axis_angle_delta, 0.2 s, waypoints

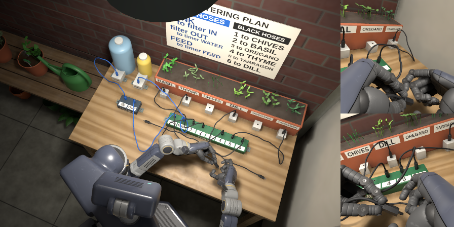R 458 -14 959, -5 77 -63, 100 6 0, 26, tips 17 19 106, 16 75 107, 6 43 75, -10 40 65, -21 39 60. L 452 11 985, 9 -82 -56, -100 -9 -4, 0, tips 14 -40 124, 24 -53 126, 6 -51 125, -10 -41 60, -22 -41 54. Base. Camera 61 -193 2372, 26 34 -91, 77 -63 -2

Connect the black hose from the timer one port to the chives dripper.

right position: 0.1 -1.1 0.6; rotation: -0.54 -0.63 0.56 0.1; gripper: 2.6; thumb: -0.1 -0.1 0.1; index: 0.0 0.0 0.0; middle: 0.0 0.0 0.0; ring: 0.0 0.0 0.0; little: 0.0 0.0 -0.1
left position: 0.0 1.2 1.2; rotation: -0.55 0.32 -0.77 1.0; gripper: 0.1; thumb: 0.2 -0.6 -0.2; index: -0.1 0.4 -0.1; middle: 0.0 0.2 -0.1; ring: 0.0 0.0 0.0; little: 0.1 0.1 0.0
base: 0.0 0.0 0.0
